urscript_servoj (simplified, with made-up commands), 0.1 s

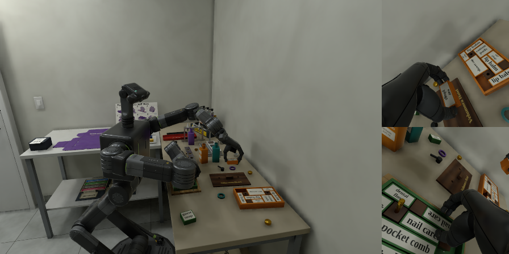R joints 89 11 -96 124 45 -91 97, 344 68 45, 1 0 -100, 95 32 1, 36, tips 15 21 124, 23 72 125, 7 72 125, -10 42 58, -22 41 52. L joints 111 19 -99 86 70 -81 81, 579 48 180, 0 0 -100, -98 -20 0, 53, tips 15 -12 124, 24 -81 125, 6 -81 125, -10 -43 56, -22 -42 51. Torso joints 268. Base. Camera 476 -1008 719, -11 94 -32, 99 12 0
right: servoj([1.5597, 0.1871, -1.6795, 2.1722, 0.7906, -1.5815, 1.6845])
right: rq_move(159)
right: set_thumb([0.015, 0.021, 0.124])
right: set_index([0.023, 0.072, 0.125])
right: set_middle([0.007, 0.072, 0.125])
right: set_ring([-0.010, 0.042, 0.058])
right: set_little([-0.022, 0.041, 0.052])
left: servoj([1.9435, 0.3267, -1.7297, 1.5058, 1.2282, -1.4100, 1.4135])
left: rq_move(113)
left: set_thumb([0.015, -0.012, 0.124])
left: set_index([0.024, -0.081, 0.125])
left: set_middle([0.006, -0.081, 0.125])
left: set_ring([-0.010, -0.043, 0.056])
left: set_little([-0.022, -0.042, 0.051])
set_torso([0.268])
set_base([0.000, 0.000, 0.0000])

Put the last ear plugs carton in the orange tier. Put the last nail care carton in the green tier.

right: rq_move(149)
right: set_thumb([0.015, 0.020, 0.124])
right: set_index([0.023, 0.075, 0.125])
right: set_middle([0.007, 0.075, 0.125])
right: set_ring([-0.010, 0.040, 0.062])
right: set_little([-0.021, 0.039, 0.057])
left: rq_move(152)
left: set_thumb([0.016, -0.024, 0.123])
left: set_index([0.023, -0.075, 0.125])
left: set_middle([0.007, -0.074, 0.124])
left: set_ring([-0.011, -0.043, 0.056])
left: set_little([-0.021, -0.041, 0.051])
set_base([0.000, 0.000, -0.0002])
